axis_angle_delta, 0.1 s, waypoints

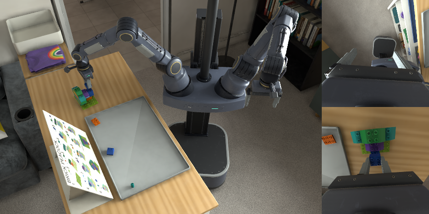R 113 -653 111, 0 0 -100, -79 -61 0, 30. L 387 218 310, 0 0 -100, 0 -100 0, 110. Base. Camera 1352 -136 1348, -66 -6 -75, -7 100 -1

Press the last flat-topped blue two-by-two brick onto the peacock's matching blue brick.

right position: 0.0 0.1 0.0; rotation: 0.10 -0.03 0.99 0.8; gripper: 0.0
left position: 0.0 0.1 0.0; rotation: -0.73 -0.68 0.00 0.1
base: 0.0 0.0 0.0
